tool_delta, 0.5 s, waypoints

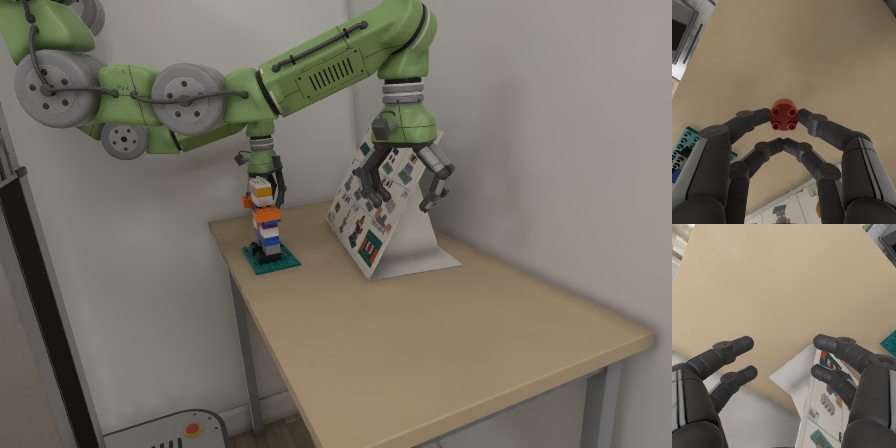R 93 188 667, -1 100 0, -88 -2 48, 60, tips 18 -38 139, 18 38 138, -18 38 138, -18 -38 138. L -198 299 1124, 0 100 1, 50 -1 87, 24, tips 19 20 145, 18 -21 146, -18 -5 144, -18 4 145. Base. Camera 363, -2 31 95, 100 8 0

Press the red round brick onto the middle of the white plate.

R499500505501499500500t500500500i500500500m500500500r500499500 L423411377500500432485t500467482i500546470m500540466r500460466 B500500500
